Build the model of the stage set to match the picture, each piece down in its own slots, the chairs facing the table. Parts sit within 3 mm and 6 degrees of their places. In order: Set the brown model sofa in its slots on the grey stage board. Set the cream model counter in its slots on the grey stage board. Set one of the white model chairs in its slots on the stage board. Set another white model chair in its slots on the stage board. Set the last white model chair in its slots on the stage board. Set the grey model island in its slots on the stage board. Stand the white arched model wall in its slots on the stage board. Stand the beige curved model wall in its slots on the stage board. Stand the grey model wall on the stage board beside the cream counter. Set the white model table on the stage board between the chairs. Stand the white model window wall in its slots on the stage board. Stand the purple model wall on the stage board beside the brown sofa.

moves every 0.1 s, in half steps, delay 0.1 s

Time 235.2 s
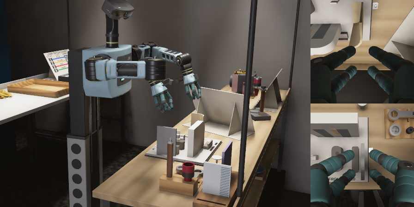C515 R518631727542589482462499408022t518481631i519519631m481519631r481481631e502571661 L560631794533593483542502591019t519517631i519482631m481483631r481517631e491575860

L496498502 B496504548
B494506558
B494506567
B493506574
B493506579
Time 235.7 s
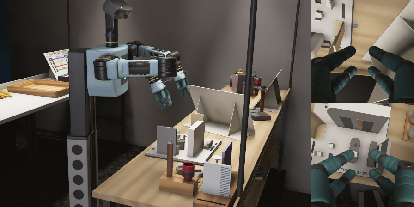C515 R518631747545589490481499402022t518481631i519519631m481519631r481481631e513571677 L545631821536593489523502597019t519517631i519482631m481483631r481517631e468575871

B492507581
B493507581
B493507579
B493507575
B494506569
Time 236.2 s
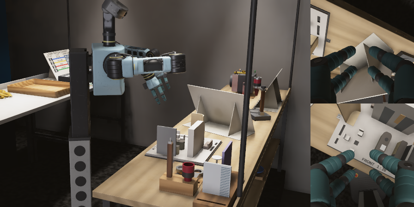C515 R510631774546589503509499400022t518481631i519519631m481519631r481481631e526571706 L516631852538593500494502600019t519517631i519482631m481483631r481517631e428575879

B495505560
B495504550
B496504539
B498502527
B499501513
